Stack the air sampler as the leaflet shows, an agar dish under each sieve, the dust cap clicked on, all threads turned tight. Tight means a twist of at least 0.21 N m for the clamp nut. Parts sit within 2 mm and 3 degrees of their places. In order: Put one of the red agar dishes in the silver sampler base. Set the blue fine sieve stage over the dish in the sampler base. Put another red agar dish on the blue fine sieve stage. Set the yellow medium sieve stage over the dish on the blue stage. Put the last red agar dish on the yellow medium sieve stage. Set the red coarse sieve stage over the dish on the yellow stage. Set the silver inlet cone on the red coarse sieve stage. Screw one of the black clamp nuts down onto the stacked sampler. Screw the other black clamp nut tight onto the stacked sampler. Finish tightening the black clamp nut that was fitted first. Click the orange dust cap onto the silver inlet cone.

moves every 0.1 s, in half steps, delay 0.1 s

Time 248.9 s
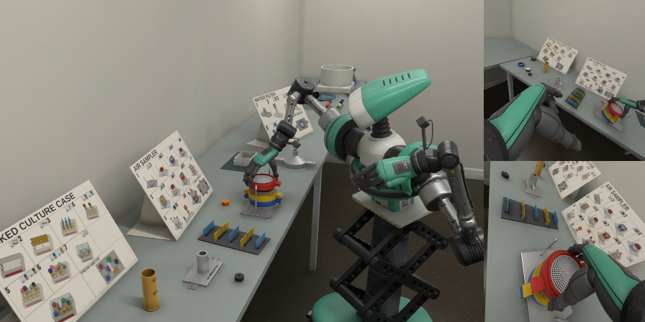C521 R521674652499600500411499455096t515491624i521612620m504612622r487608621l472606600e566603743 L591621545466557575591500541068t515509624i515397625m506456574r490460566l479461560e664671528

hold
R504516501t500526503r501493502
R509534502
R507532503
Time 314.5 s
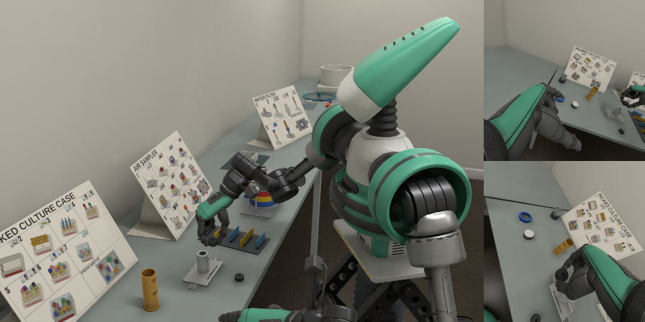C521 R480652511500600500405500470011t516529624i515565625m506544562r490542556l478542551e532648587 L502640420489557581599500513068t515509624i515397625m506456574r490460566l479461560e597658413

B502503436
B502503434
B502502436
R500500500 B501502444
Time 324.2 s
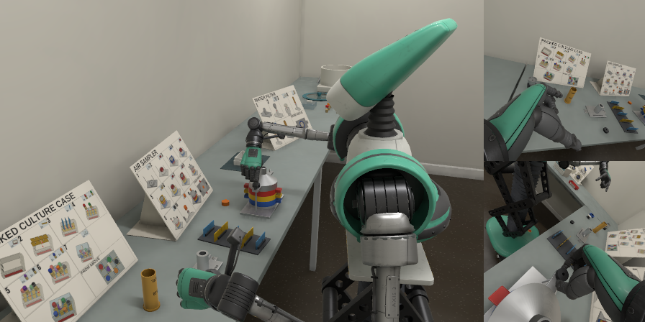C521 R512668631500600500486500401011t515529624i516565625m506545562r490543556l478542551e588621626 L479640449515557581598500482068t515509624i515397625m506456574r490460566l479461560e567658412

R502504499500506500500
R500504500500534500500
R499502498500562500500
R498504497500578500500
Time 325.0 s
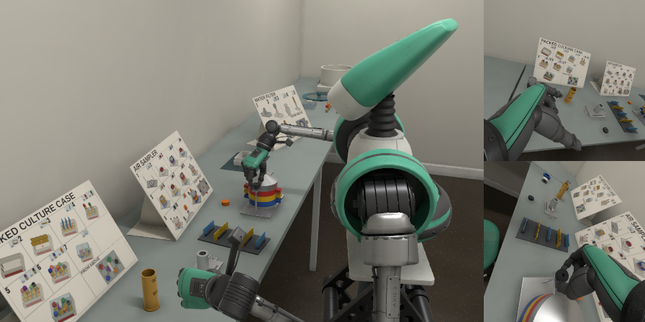C521 R512669631501600500420501440012t514528624i516563625m506545562r490543556l478542551e606621624 L479640449515557581598500482068t515509624i515397625m506456574r490460566l479461560e567658412

R501508497500598500500t504515496i501491497
R501508497500584500500
R501506497500548500500
R498506497
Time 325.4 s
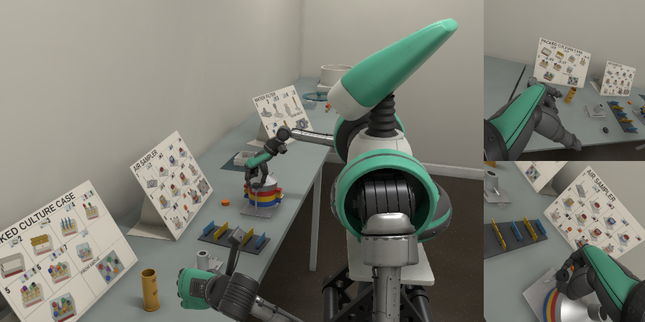C521 R512668631500600500400500498012t513528624i516564625m506545562r490543556l478542551e617627617 L479640448515557581598500482068t515509624i515397625m506456574r490460566l479461560e567658412

R498506497500502500500
hold
R501506497500514500500
R503506498499552498500
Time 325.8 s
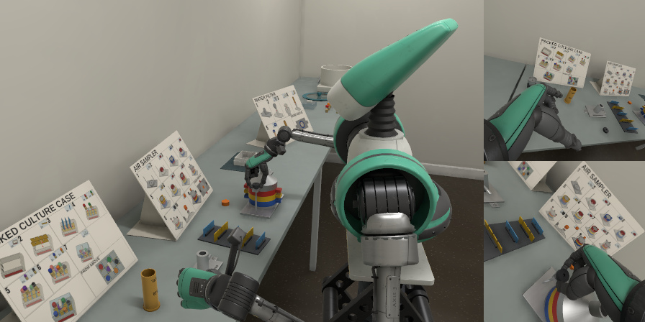C521 R512668631500600500400500502012t514528624i516564624m506545562r490543556l478542551e617628617 L479640449515557581598500482068t515509624i515397625m506456574r490460566l479461560e567658412

R504506499499584498500
R504506499501596497500t505514496
R504506499502598499500e471526495
R504508499502600499500
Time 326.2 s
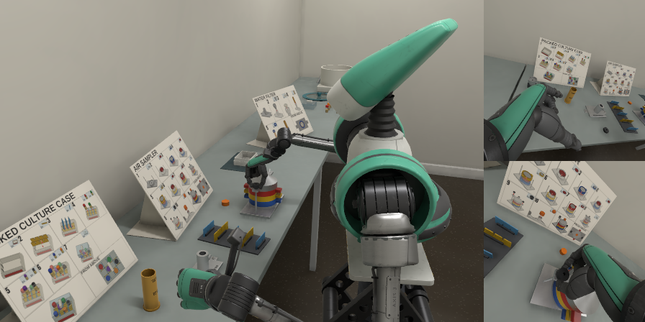C521 R512668631500600500418500557011t515530624i515566625m506545562r490543556l478542551e617631615 L479640448515557581598500482068t515509624i515397625m506456574r490460566l479461560e567658412

R504506502502600499500
R504506502501600497500t502511497
R504506502501586497500
R504506502502548499500
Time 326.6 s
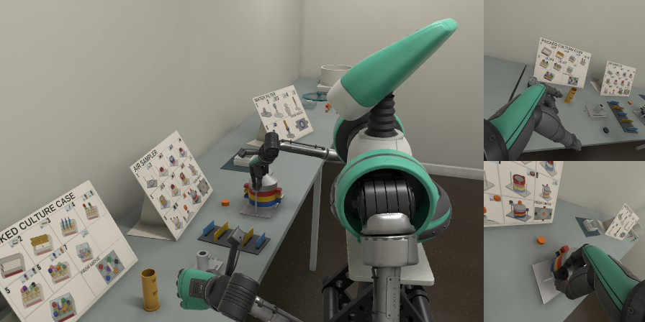C521 R512668631499600500475500597011t518530624i516566625m506545562r490543556l478542551e605636616 L479640448515557581598500482068t515509624i515397625m506456574r490460566l479461560e567658412

R504506502501516497500t499512497i501488497
hold
hold
R498502501t499508498i501493499
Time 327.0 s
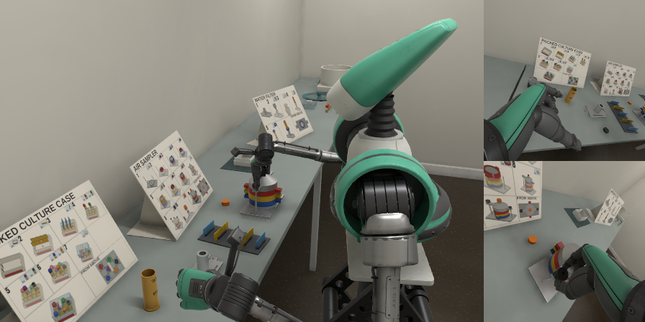C521 R512668631499600500487500599011t518529624i515565625m506545562r490543556l478542551e599638616 L479640448515557581598500482068t515509624i515397625m506456574r490460566l479461560e567658412

R494500499500492500500t500502500i500499500
R494500499500456500500t500499500i500501500
R499502498497416499500t501499500i500501500
R502500499498396501500t501498500i501502500
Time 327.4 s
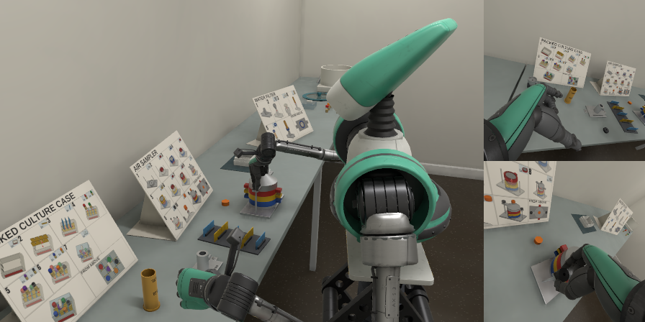C521 R512668631500600500466500594013t518528624i515567625m506545562r490543556l478542551e602636617 L479640449515557581598500482068t515509624i515397625m506456574r490460566l479461560e567658412

R502498499498392504500t500498500i500502500
R502496499499392503500t500498500
R500496500499392503500
R499496503497392502500t500498500m500500501
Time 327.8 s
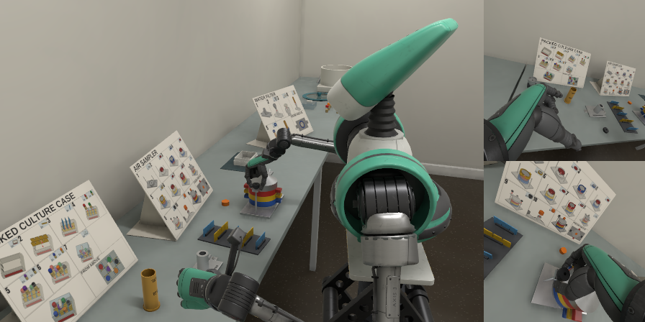C521 R513668631501600500410501543017t518526624i515570625m506545562r490543556l478542551e617632615 L479640448515557581598500482068t515509624i515397625m506456574r490460566l479461560e567658412

R499496503497392502500t500499500
R498494501498392504500t498498500m500499505r500499502l501498502
R498494501498394504500i500501500m500500506r500498506l500499503
R497496499498394501500t497498500m500500506r500499504l501498506
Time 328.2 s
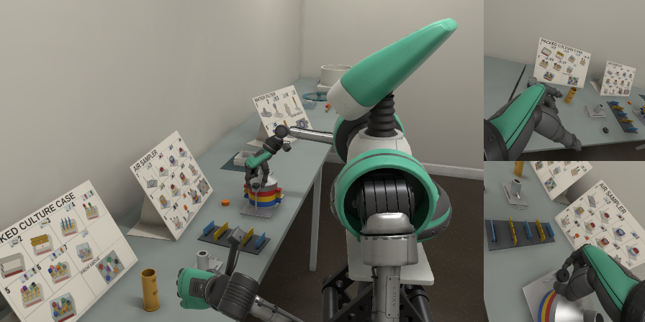C521 R513668631501600500410501457019t517524624i515570625m506545567r490541559l478541553e612624621 L479640449515557581598500482068t515509624i515397625m506456574r490460566l479461560e567658412

R496496501498396501500t498502500i500497500m500499507r500499507l501498507
R498494504499412503500t499504500i500495500
R502496506501430502500i500495500
R505498504500440500500t499500500i500499500e446500505
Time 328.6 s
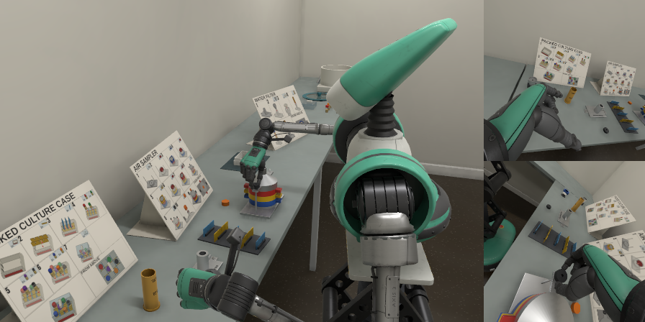C521 R512668631500600500451500413015t515525624i515567625m506543573r490540565l479539559e600615627 L479640449515557581598500482068t515509624i515397625m506456574r490460566l479461560e567658412

R504498502500454500500t501511498i502489497m500500499r500500499l500501499
R501500497499476498500t502522493i504477492m500500497r500500497l500500497
R500500500500504500500t502525491i504473489l501500497
R501500502500530500500t502522492i504476491m500500497r500500497l501501497e529466507
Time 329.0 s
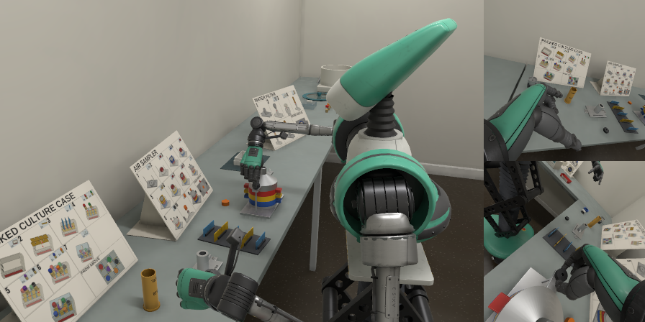C521 R512668631500600500475500403011t515529624i515566625m507544572r490540563l479539558e592616628 L479640449515557581598500482068t515509624i515397625m506456574r490460566l479461560e567658412

R502498499500546500500t502524491i505474490m500500497r500500497l501501497e543460507
R498498497500552500500t503526491i505472489m500500497
R498502494500562500500t504525491i503473489m500500497r500501497l500500498
R499502496500584500500t506524492i500476491m500500497l500500498
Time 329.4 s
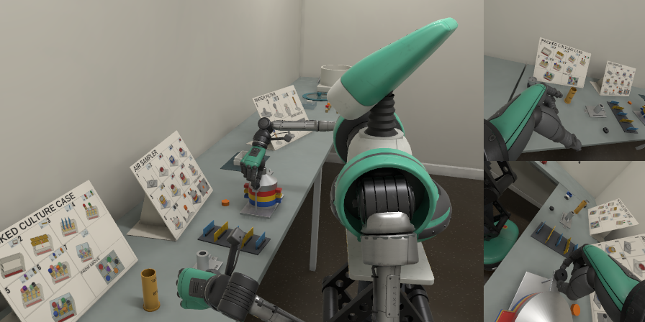C521 R512668631500600500445500417010t512529624i519563625m507544568r490540560l479540554e599610628 L479640449515557581598500482068t515509624i515397625m506456574r490460566l479461560e567658412

R502502499500602500500t509521494i499482494m500500497r500501497l500500498
R501504502500608500500t510517495i500486495m500500497l500501498
R500504500502608499500t508512497i501490497r500501498
R502504499502606499500t506509498i501493498m500501498
